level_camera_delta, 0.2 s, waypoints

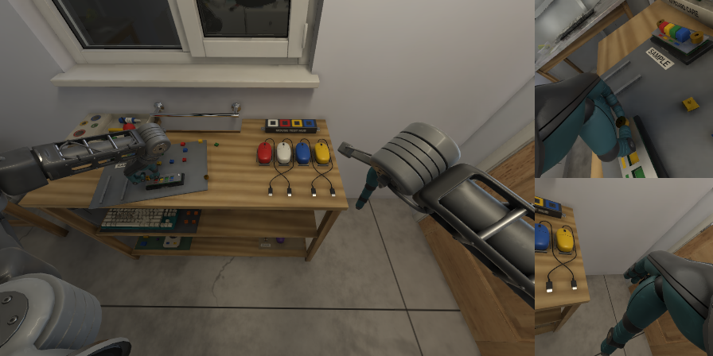R 244 389 267, 0 100 0, 65 0 76, 96, tips 15 -12 123, 21 106 124, 4 106 125, -13 107 122. L -442 595 446, 0 100 0, 99 0 17, 6, tips 17 -31 106, 18 -60 108, 6 -44 74, -10 -40 66. Camera 625, 0 80 61, 100 0 0

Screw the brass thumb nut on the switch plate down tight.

R500500500 L500500500500500500494t500495498i501506497m500500497r500500497
